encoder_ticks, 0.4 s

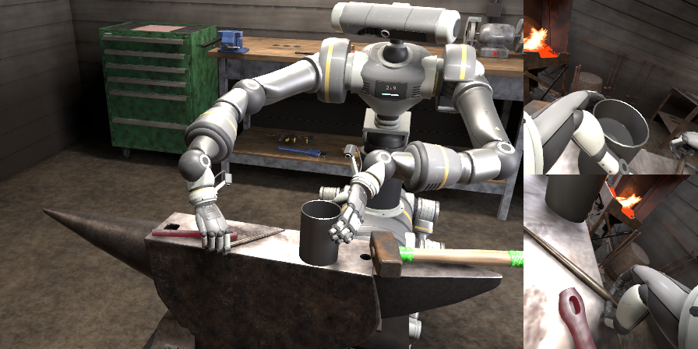R joints -62 144 64 38 145 -49 -62, 842 -326 817, 0 0 -100, 73 69 0, 1, tips 15 28 90, 16 47 92, 5 37 56, -8 34 51, -18 33 45. L joints 96 18 -77 90 12 -51 134, 796 -106 910, 37 -78 -50, -91 -42 0, 81, tips 13 22 97, 17 -100 98, 3 -101 99, -11 -101 95, -24 -98 78. Torso joints 134. Camera 1707 5 1421, -88 -24 -41, -27 96 1
1344,3688,2778,2477,3700,1490,1341,1,15,28,90,16,47,92,5,37,56,-8,34,51,-18,33,45,3145,2255,1169,3067,2181,1468,3569,81,13,22,97,17,-100,98,3,-101,99,-11,-101,95,-24,-98,78,134

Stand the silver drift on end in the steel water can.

1423,3668,2755,2534,3664,1478,1393,0,16,38,85,18,36,85,5,37,53,-8,35,48,-18,34,43,3145,2255,1169,3066,2182,1469,3569,81,13,10,104,17,-86,105,3,-86,105,-10,-86,102,-24,-85,87,134
